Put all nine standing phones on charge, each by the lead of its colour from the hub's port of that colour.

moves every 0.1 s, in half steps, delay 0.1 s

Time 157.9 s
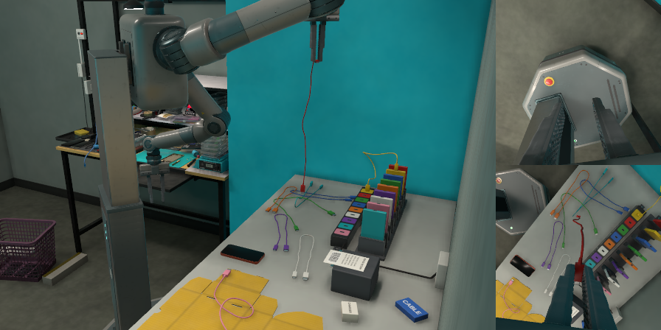C520 R562548643500600496599500514012e549494563 L400715726506597477597500526040e470618716

R532570434500440500500
R523584446500440500500
R509598463500446498500e497558460
R496606481502456499500e498554467
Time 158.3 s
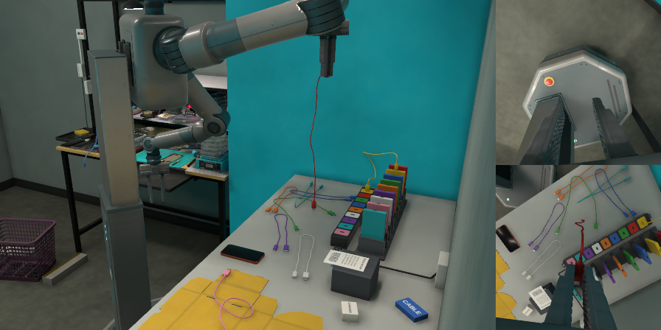C520 R569559630501600496589501545012e548505552 L400715726506597477597500526040e470618716

R480610499502468500500
R466612514502478500500
R454608530502486500500
R443604542502492500500
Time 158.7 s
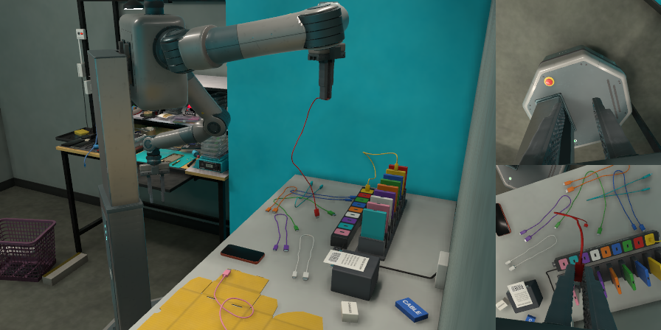C520 R567578629502600498577500564012e548514548 L400715726506597477597500526040e470618716

R436598553e526540545
R432594560502496500500e529538558
R433592566e531538567
R436592571501498502500e533544578
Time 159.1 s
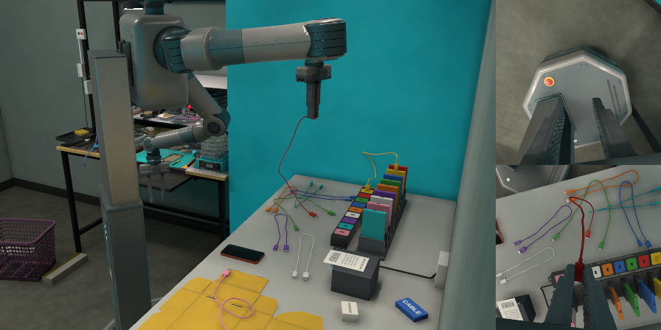C520 R558595636502600498575500567012e552521554 L400715726506597477597500526040e470618716

R443594575501498502500e532550582
R453594577e529554587 Le504500501
R467596578502496500500e526558590
R479596579
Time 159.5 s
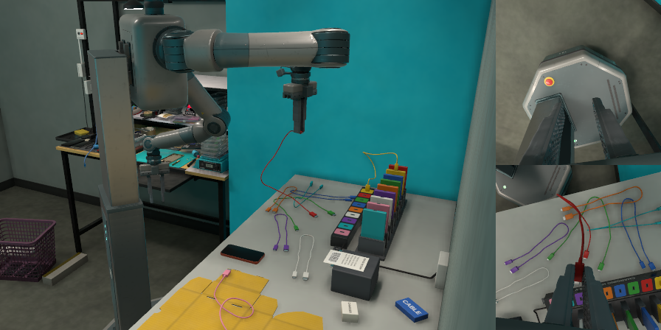C520 R548612649501600498574501568012e558529567 L400715726506597477597500526040e470618716

R492598576502494499500
R505598573502492499500
R519600566502490499500
R531602559500488500500
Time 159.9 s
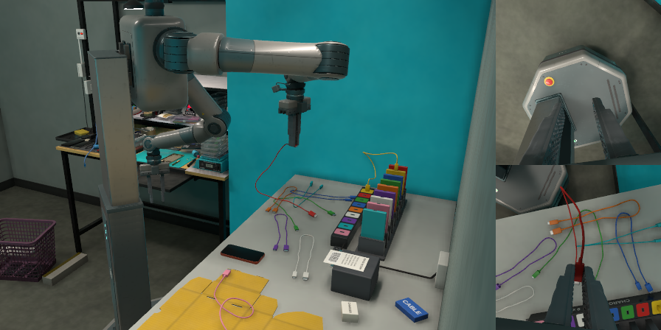C520 R547629662501600499572500570012e561539582 L400715726506597477597500526040e470619717

R546602550500488498500
R556604540502486499500e493558548
R566604526502484499500e491552537
R572602515502482499500
